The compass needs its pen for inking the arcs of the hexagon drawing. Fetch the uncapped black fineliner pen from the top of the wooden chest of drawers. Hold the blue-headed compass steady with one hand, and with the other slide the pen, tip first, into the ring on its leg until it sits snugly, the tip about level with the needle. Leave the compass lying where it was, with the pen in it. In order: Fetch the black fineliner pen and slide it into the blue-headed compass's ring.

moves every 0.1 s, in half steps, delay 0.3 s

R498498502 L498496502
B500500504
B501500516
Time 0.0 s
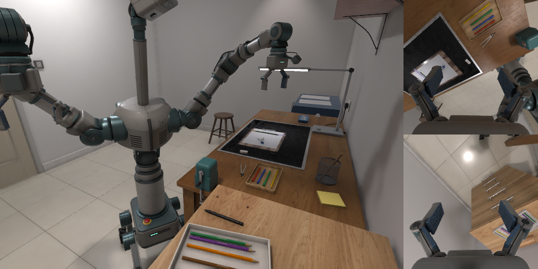C521 R399538371500600500591500542096e344513423 L578534472499600500409499458096e536510534

B502500532
B503500546
B504500558
B505499566
B505499570
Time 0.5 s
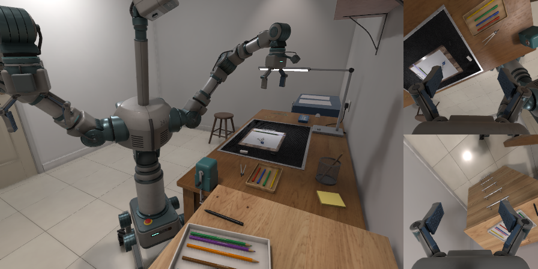C521 R411539368500600500587500550096e352513416 L580534484499600500413499450096e534510542

L498498502 B505499571
B504500568
B504500561
B503500549
B502500536
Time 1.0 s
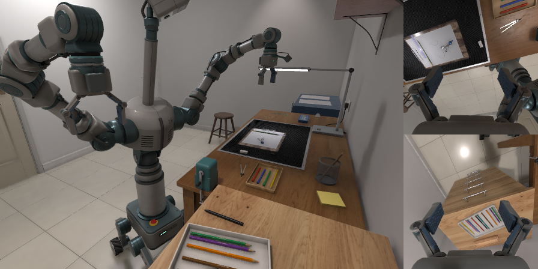C521 R448538367500600500571500570096e379512398 L583534522499600500429499430096e523510567

B501500521
hold
hold
hold
hold
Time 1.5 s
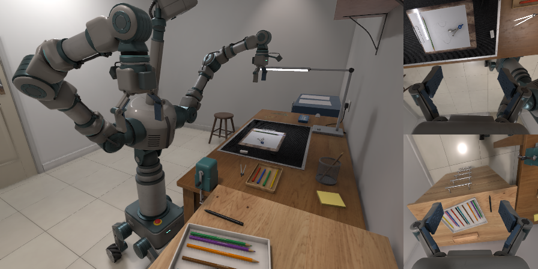C521 R465538370500600500562500578096e393513393 L581534540499600499438499422096e516510577

hold
hold
R496498499
R491496494501506496500
R485492491502512492500
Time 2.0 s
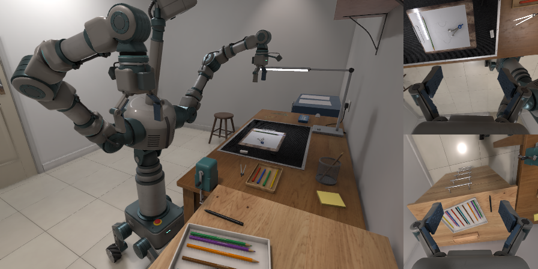C521 R465538370500600500563500578096e393513393 L580534540499600500437499422096e516510577

R478488486502516490500
R471486480503522486500
R466484475505530483500e463510501
R459484472508534479500e455512501 L496496499
R453482468509540475500e449520498
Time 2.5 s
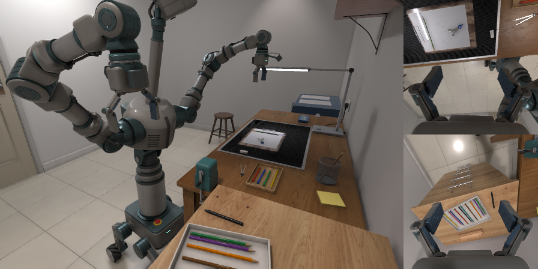C521 R461537367508600501571494570096e387514392 L580534540499600500437499422096e516510577

R450484464512544472500e444530497
R447488459516548469500e440536494
R443490458523550468500e438544494
R443492458527550465500e438552492
R445498457532552461500e439560490
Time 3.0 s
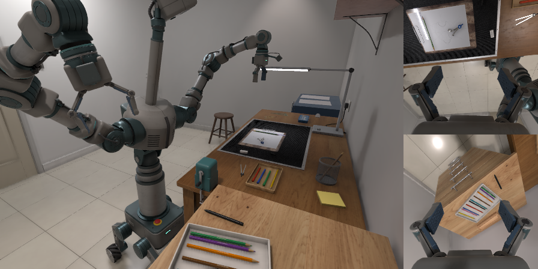C521 R449533358533594503588468537096e371521392 L580534539499600500437499422096e516510577

R450502454538552461500e443568487
R458506455545550460500e452576484
R468512457551546459500e461584480
R480516457557542460500e472590476
R494516460563538459500e486592469
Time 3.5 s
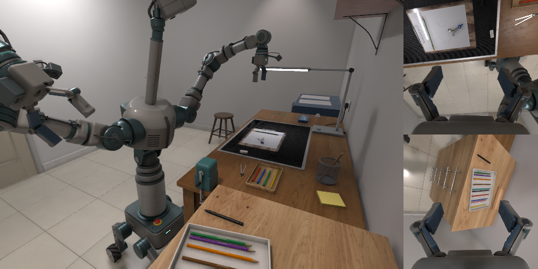C521 R435533345567574508573435479096e355539390 L580534539499600500437499422096e516510577

R511514465569530461500
R530512469572524463500e516592462
R548510473574516468500e531586457
R565502480572510473500e547578456
R582492489572504477500e562568453
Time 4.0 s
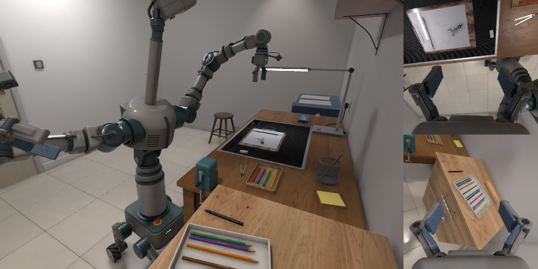C521 R435538334592535516534447423096e352564382 L580534539499600500437499422096e516510577

R596484497571498483500e574554455
R611478505565494490500e586536456
R627480517561490500500e600524456
R645496530559484512500e610508460
R660524546552480526500e621492465
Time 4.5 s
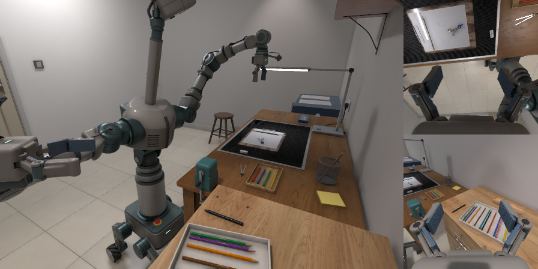C521 R455537330596505526526496404096e364579372 L580534539499600500437499422096e516510577

R664556557539478542500e623480475
R656582565524478554500e625474486
R637598572513480560500e619468495
R614604571506484564500e611462504
R593602567497486567500e608454513
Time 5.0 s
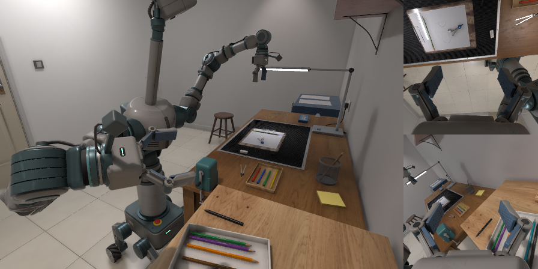C521 R500546341587515547534550420096e400578362 L580534539499600500437499422096e516510577

R570592559491492566500e602450518
R552578549485496564500e597446527
R535562538480502561500e587442533
R521546527475506556500e581444536
R509532514474508552500e569450542
